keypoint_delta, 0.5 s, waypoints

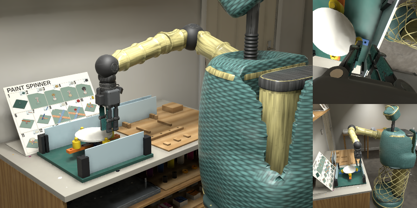R -183 569 1579, 0 100 -1, 67 -1 -74, 24. Base. Camera 731, 0 29 96, 100 1 0

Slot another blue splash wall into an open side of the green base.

R520498705504501497505500497 B500500500
